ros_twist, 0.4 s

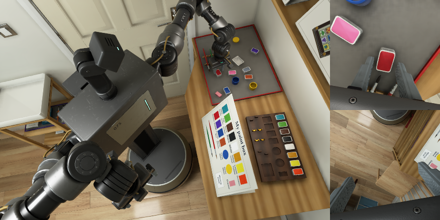R 354 -154 490, 0 0 -100, 0 100 0, 110. L 123 589 47, 0 0 -100, -45 -89 0, 39. Base. Camera 533 -78 1178, -39 21 -90, 73 67 -16

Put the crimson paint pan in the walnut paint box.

right_twist: {linear: {x: 0.000, y: 0.000, z: 0.000}, angular: {x: 0.00, y: 0.00, z: 0.00}}
right_gripper: {position: 0.110}
left_twist: {linear: {x: -0.001, y: -0.002, z: -0.035}, angular: {x: 0.00, y: 0.00, z: 0.00}}
left_gripper: {position: 0.039}
cmd_vel: {linear: {x: 0.000, y: 0.000}, angular: {z: 0.000}}
